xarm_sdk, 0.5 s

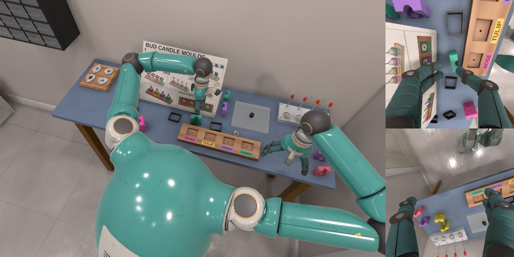R 333 -280 211, 0 0 -100, 0 100 0, 126, tips 0 -75 146, 12 74 147, -12 74 147. L 446 132 118, 0 1 -100, -95 -30 0, 23, tips 0 20 146, 12 -19 147, -12 -20 147. Base. Camera -142 -178 929, 48 28 -83, 53 -84 3
right.set_servo_cartesian([332.5, -279.6, 210.8, -179.9, 0.0, 180.0])
right.set_gripper_position(850)
right.move_thumb(0.0, -74.9, 145.6)
right.move_index(11.5, 73.6, 146.7)
right.move_middle(-11.5, 73.6, 146.7)
left.set_servo_cartesian([445.5, 131.7, 117.8, -180.0, 0.6, -72.5])
left.set_gripper_position(152)
left.move_thumb(0.0, 20.3, 145.9)
left.move_index(11.5, -19.2, 146.9)
left.move_middle(-11.5, -19.7, 147.2)
base.move(0.0, 0.0, 0.0)

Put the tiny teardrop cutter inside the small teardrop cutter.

right.set_servo_cartesian([332.2, -279.4, 210.9, -180.0, 0.1, 180.0])
left.set_servo_cartesian([469.5, -12.2, 108.7, -180.4, 0.3, -128.7])
left.set_gripper_position(154)
left.move_thumb(0.0, 20.3, 145.8)
left.move_index(11.5, -19.7, 146.9)
left.move_middle(-11.5, -19.8, 147.1)
base.move(0.0, 0.1, 0.0)
